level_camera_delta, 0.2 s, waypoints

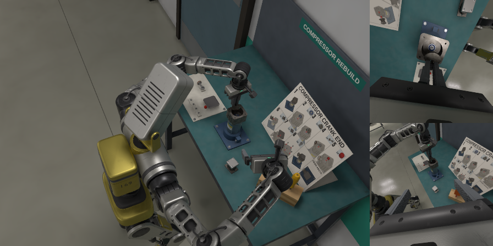R 301 1091 668, -6 59 81, 100 0 7, 110. L 273 1310 1071, 0 100 0, -89 0 -46, 9. Base. Camera 2343, 3 81 59, 100 -3 0

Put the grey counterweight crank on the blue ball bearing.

R500500500 L512513487500506499491 B500500500
